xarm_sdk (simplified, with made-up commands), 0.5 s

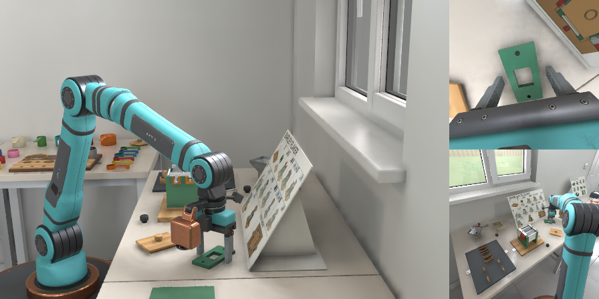R 749 -360 4, 0 0 -100, 93 -37 0, 80. Camera 1094 -1551 586, -25 94 -24, 97 25 -2
arm.set_servo_cartesian([749.3, -360.2, 4.4, 179.8, -0.1, 68.4])
arm.set_gripper_position(615)

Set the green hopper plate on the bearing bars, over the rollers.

arm.set_servo_cartesian([749.0, -360.0, 4.0, 180.0, -0.2, 68.4])
arm.set_gripper_position(351)
